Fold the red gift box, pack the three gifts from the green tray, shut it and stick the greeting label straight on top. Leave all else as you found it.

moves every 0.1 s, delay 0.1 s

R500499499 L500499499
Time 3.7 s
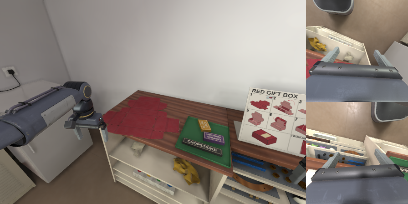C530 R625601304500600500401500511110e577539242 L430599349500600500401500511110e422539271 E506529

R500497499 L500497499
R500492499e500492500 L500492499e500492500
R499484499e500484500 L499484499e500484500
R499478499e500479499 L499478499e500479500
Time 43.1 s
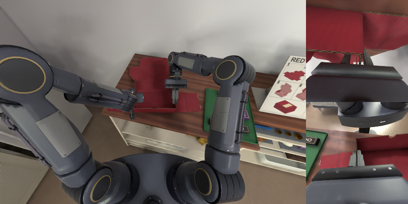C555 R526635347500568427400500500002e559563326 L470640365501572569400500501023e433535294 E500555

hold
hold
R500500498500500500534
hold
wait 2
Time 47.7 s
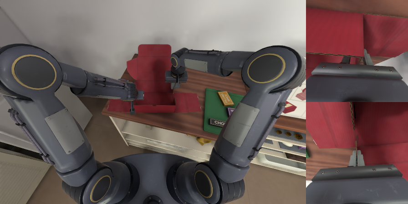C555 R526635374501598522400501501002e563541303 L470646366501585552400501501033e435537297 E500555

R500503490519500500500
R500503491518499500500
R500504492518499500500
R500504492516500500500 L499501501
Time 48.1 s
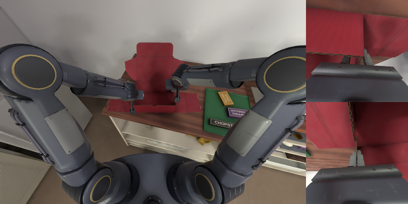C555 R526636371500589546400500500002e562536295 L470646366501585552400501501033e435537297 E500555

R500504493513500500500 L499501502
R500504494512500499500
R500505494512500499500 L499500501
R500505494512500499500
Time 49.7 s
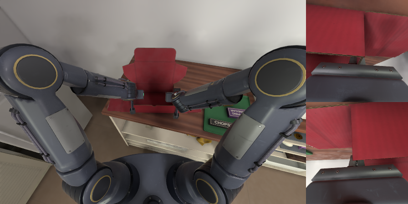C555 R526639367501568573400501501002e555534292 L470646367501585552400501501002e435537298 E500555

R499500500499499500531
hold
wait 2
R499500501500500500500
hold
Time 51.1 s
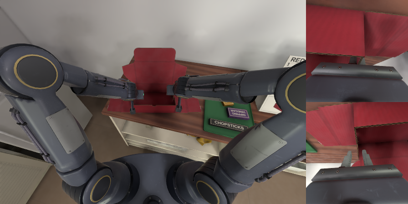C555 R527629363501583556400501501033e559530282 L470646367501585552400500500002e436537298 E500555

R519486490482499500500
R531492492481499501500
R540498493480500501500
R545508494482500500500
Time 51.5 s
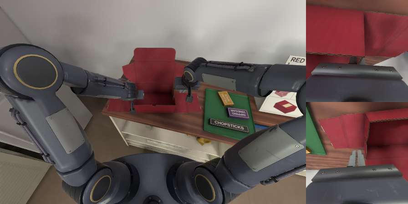C555 R537625360500594533400500501000e567531279 L470646367501585552400500500002e436537298 E500555

R547518496484499500500
R547525498486500500500
R547529499487500499500
R542528499489500499500
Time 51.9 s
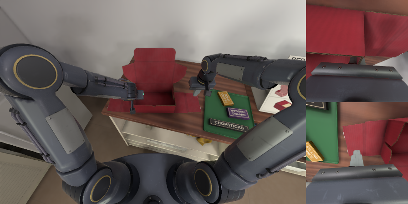C555 R557633359500599510400500501000e571535285 L470646367501585552400500501002e435537298 E500555

R534523499492500500500
R522515498495500500500
R509506499
hold
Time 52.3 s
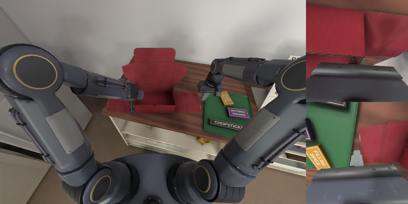C555 R569641358500600499400500500000e574539293 L470646367500585553400500500002e435537298 E500555

hold
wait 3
R499499499
hold
hold
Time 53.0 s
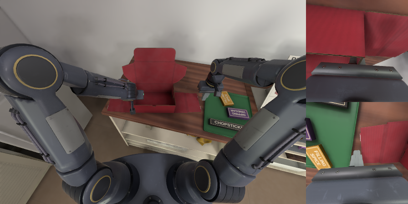C555 R569641359500600500400500500000e574539293 L470646367500585553400500500002e435537298 E500555

R498509499
R498518498
R498519497500501499500
R498513498
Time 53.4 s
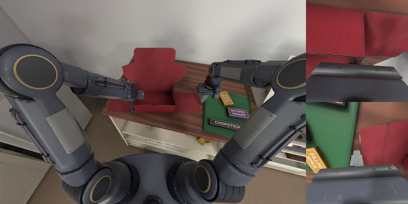C555 R569647358500600500400500501000e574541296 L470646367500585553400500500002e435537298 E500555

R494507498
R492502499
R492496499
R493491500
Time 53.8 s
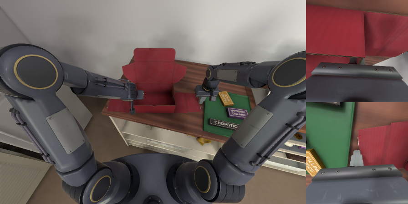C555 R567649358501600500400501501000e573541297 L469646367500585553400500500002e435537298 E500555

R492485500
R490482500 L501500500
R488481500
R486480499
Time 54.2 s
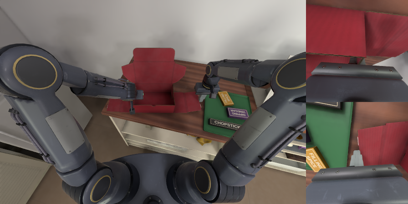C555 R565642358502600500400502502000e572539294 L469646367500585553400500500002e435537298 E500555

R483481499
R480482500
R476486500
R472489500
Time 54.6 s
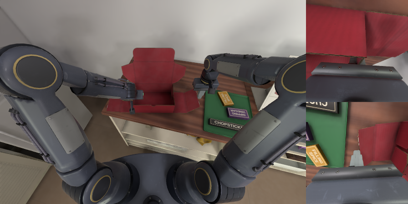C555 R559634358502600500400502502000e571537291 L469646367500585553400500500002e435537298 E500555

R469495500
R472500500
R474503500
R478508499
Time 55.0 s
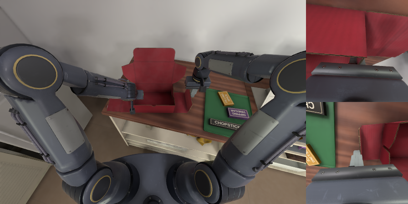C555 R548634358501600500400501501000e567537293 L469646367500585553400500500002e436537298 E500555

R492517499
R505526499
R513529499
R513527499
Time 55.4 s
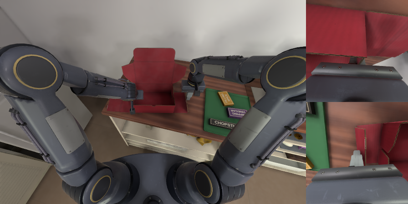C555 R548643358501600500400501501000e567539297 L469646367500585553400500500002e436537298 E500555

R508520499
R502512499
R497505499
R494500499 L501500500
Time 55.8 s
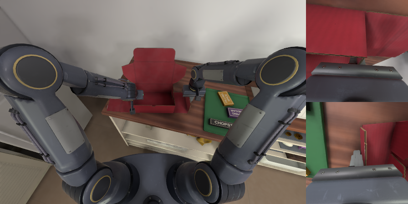C555 R550649358501600500400501501000e567541300 L469646367500585553400500500002e435537298 E500555

R493496499
R494490499501500502500
R495483500503500507500
R493480500506500513500
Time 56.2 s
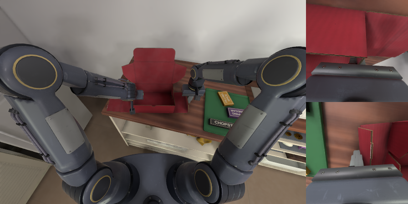C555 R548646358497600501400497501000e568539297 L469646367500585553400500500002e435537297 E500555

R490478500507501517500
R488476500507501518538
R484478500506501518500
R481480500506502518500
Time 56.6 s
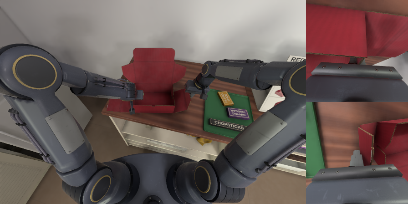C555 R544637358473596511404472501000e575537288 L469646367501585553400500500002e435537298 E500555

R479484500506502518500
R480489500506502517533
R487493500504502511500
hold
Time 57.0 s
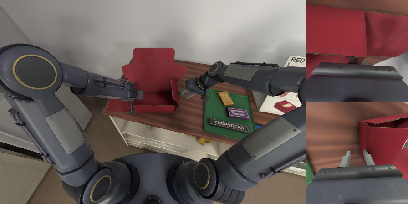C555 R537632358453586519412452502044e579537284 L469646367501585553400501500002e435537297 E500555

hold
R499498500501500501500
R493494505507503501500
R486489512513507500500
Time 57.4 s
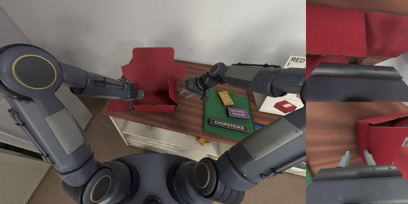C555 R535631360452585523413451501044e579537283 L469646367501585553400502500002e435537297 E500555

R481490514515509497500
R478495514515509494500
R478500510511506489500
R479503506507502486500
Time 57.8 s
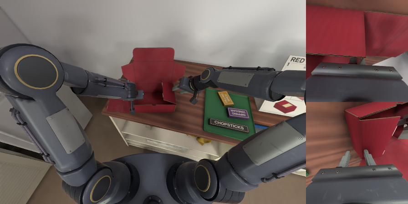C555 R528629365461581543410456502044e576535281 L469646367499585553400500499002e435537298 E500555

R483507502503500484500
R490509500501500483497
R495510500500501483500
R500511499500501484495e468498508
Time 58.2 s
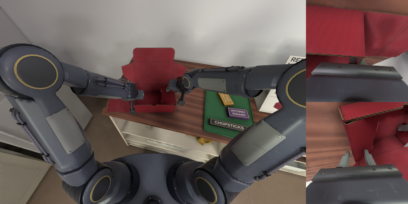C555 R522631366481586547403478501045e562532283 L469646367500585553400500499002e436537298 E500555

R502512499500500484500
R504512499499500485490
R505514500499500490500
R507516499500500496490
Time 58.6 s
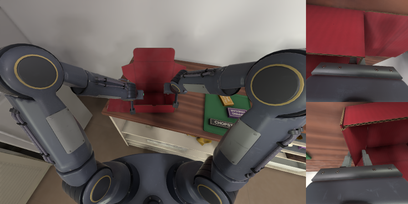C555 R523636366500588547400499501030e549531286 L469646367500585553400500500002e436537298 E500555

R508518499500500499489
R508522499
R508522499
R508517498
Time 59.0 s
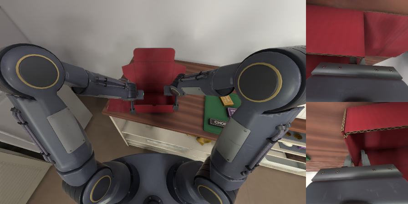C555 R524640367499587548400499500023e545532289 L470646367500585553400500500002e436537299 E500555

R507512498498501498495
R507510498
hold
hold
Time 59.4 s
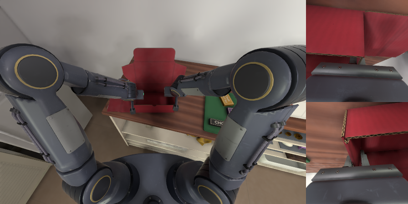C555 R524642367500588548400499500020e544532290 L470646367500585552400500500002e436537298 E500555

hold
hold
R505503498499501499500
hold
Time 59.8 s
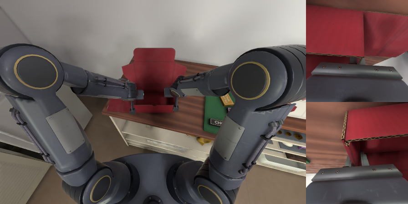C555 R525643366500588548400500500019e544532290 L470646367500585552400500500002e436537298 E500555

hold
hold
hold
hold
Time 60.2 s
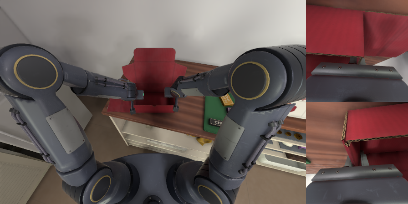C555 R525643366500588547400500501019e544533290 L470646367500585552400500500002e436537298 E500555

R503501499500501499497 L500500500501500500506
R503501499500501499497
R503501499499500499497
R503501500499500499497
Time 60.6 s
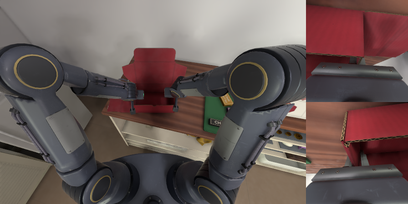C555 R525643366501588547400500501019e543532290 L470646367500585552400500500002e436537298 E500555

R503501500500500500497
R502500500500501500497
R502500500500501500497
R502500500500500499497
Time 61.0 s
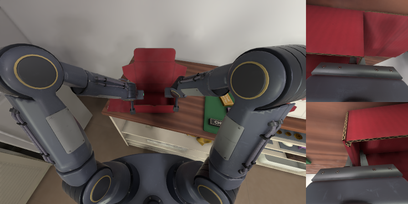C555 R525643366501588547400500501015e544533290 L470646367500585552400500500003e436537298 E500555

R501500500500500499497
R501500499500500499497
R501500499500500500497 L500500501
R501500499500501500497
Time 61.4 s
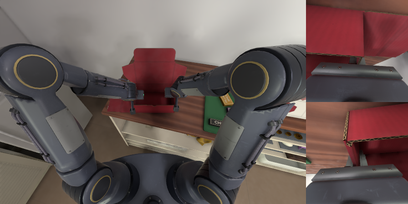C555 R526643366501588547400500501013e544533290 L470646366500585552400500500003e436537298 E500555

R500502500500501499497
R500508500500500499497
R500514500
R500519500500500500497
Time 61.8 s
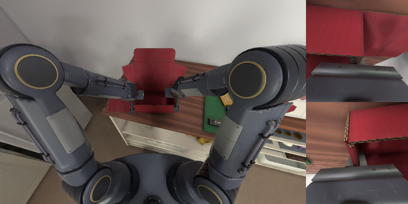C555 R526645366501588547400500501011e542533292 L470646367500585552400500500003e436537299 E500555

R500519499
R500519499
hold
hold
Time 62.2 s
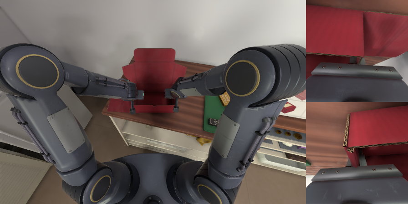C555 R526646366501589545400500501010e543534293 L470646367500585552400500500003e436537299 E500555

R499516501502500500505
R499516501
hold
hold
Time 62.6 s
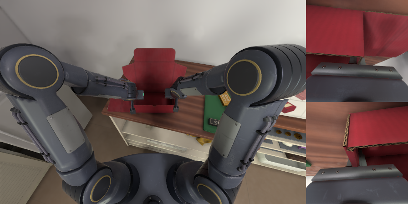C555 R526646366501590544400500502011e544534294 L470646367500585552400500500003e436537299 E500555

hold
hold
hold
R500514502
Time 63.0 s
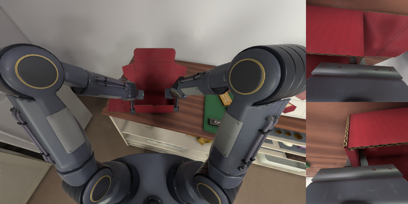C555 R526647366500590544400499501015e545534294 L470646367500585552400500500003e436537299 E500555

R500515502
hold
R500513502504501499503
R500507502
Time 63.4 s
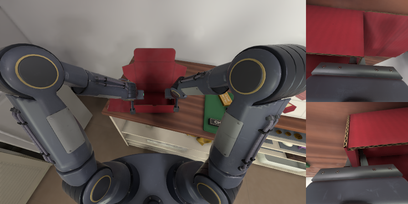C555 R526647366500590543400499501015e546534294 L470646367500585552400500500003e436537299 E500555

R500501502
R500495502
R500492502
hold
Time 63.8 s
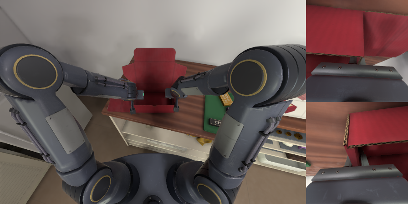C555 R526645366500589545400500501018e544533292 L470646367500585552400500500003e436537298 E500555

R500497500
hold
R500499499501500500497 L499500501502500500530
R500499499501500500497
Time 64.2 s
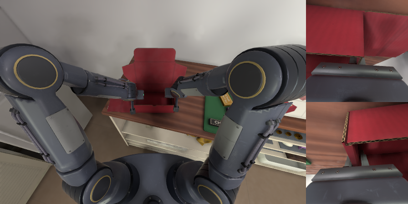C555 R526644366501588547400500501018e543533291 L470646367500585552400500500003e436537298 E500555

hold
R500500500500500500497
L500500500501500500500
R499500500500500500497
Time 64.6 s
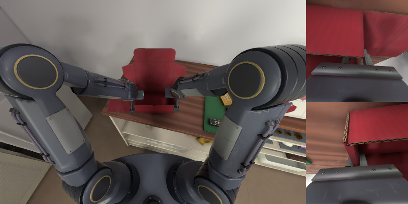C555 R526644366501588547400500501013e543533291 L470646367500585553400500500033e436537298 E500555

hold
R499500499500500500497
hold
hold
L499493497500500500500
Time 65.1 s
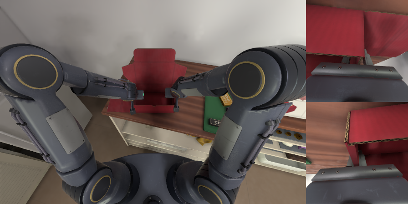C555 R526644366501588547400500501009e543533291 L470646367500585553400500500033e436537298 E500555

L499476489499500500500
L498460481497500500500
L495455477495501500500
L488461481492501500497
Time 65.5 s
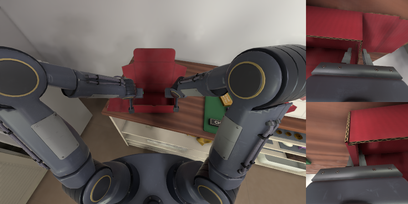C555 R526644366501588547400500501009e543533291 L469635361500587550400500501033e428533285 E500555

L475475489487500500500
L465488497483500500497
L459498502482500500500
L456506503483500500497
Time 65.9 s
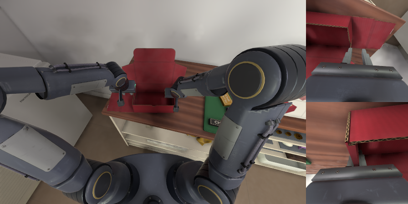C555 R526644366501588547400500501009e543533291 L460626358501593535400500501030e422532280 E500555

L456515503486501500500
L455523502487500501497
L458526501489500501500
L461526501490500500497
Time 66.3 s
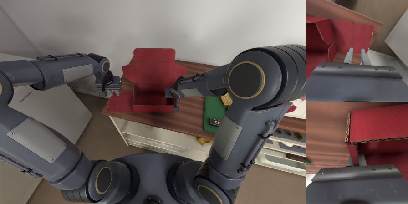C555 R526644366501588547400500501009e543533290 L439633359501599511400501501024e417537288 E500555

L467523501492500500500
L476517501494500501497
L487508500
L497501499500500501497
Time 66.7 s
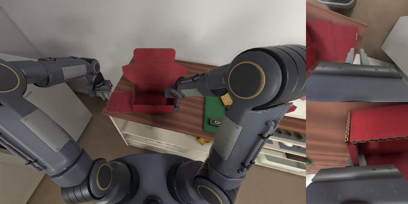C555 R526644366501588547400500501009e543533290 L427641360501600501400501501018e415541294 E500555

L501499499500500500500
L501499499500500500497
hold
L501499499500500500497
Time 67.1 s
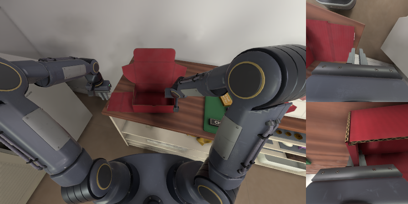C555 R526644366501588547400500501009e543533290 L426642360501600500400501501012e414541294 E500555

hold
L500500500500500500497
R501501499
R502501500 L500499499
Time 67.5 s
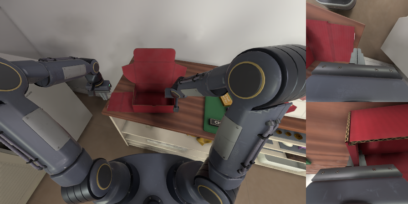C555 R526644366501588547400500501009e543533290 L426642360501600500400501501000e414541294 E500555

hold
L501499499
hold
R501501499500500499495 L501500499
L501507500
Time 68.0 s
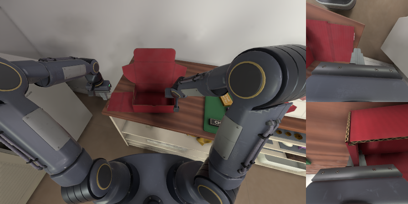C555 R526644366501588547400500501009e543533291 L426642360501600500400501501000e414541294 E500555

L501515500
L501517499500500501500
R501501500500500500500 L501514499
L504508500
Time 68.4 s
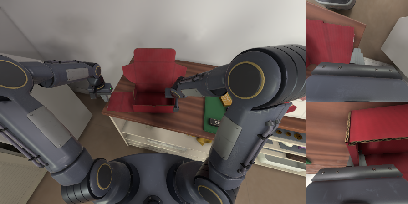C555 R526644366501588547400500501009e543533290 L426648360500600500400500501000e415543298 E500555

L507503500
L508497499
L508492499
L507487500
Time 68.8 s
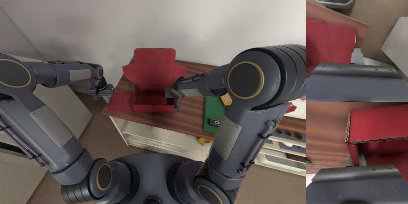C555 R526644366501588547400501501009e543533291 L428648360499600500400499501000e415543298 E500555

L508483500
R499501499 L511480500
L513480499
L516480499
